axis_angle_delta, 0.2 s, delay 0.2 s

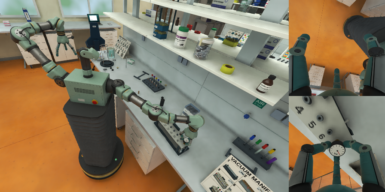R -201 -798 1035, 0 1 -100, -44 -90 -1, 36, tips 0 -25 145, 23 14 146, -23 13 146. L 319 319 1366, 0 0 -100, 0 -100 0, 142, tips 0 82 147, 71 -41 147, -71 -41 147. Base. Camera -778 -432 1903, 77 0 -64, 9 -99 11

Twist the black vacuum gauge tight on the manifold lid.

right position: 0.1 0.0 0.0; gripper: 4.3; thumb: 0.0 -0.3 0.0; index: 0.3 0.2 0.0; middle: -0.3 0.2 0.0
left position: 0.0 0.0 0.0
base: 0.0 0.0 0.0
